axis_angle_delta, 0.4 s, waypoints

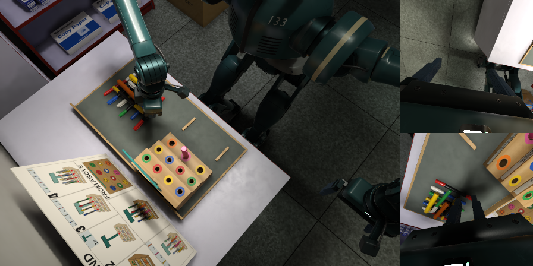R 464 -84 109, 14 -12 -98, 61 79 -1, 24. L 337 473 188, 0 0 -100, 0 -100 0, 110. Base. Camera 598 267 824, -24 -25 -94, -70 72 -2

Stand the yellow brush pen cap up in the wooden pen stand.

right position: 0.4 -3.3 -1.5; rotation: -0.29 -0.18 -0.94 41.7
left position: 0.0 0.0 0.0
base: 0.0 0.0 0.0
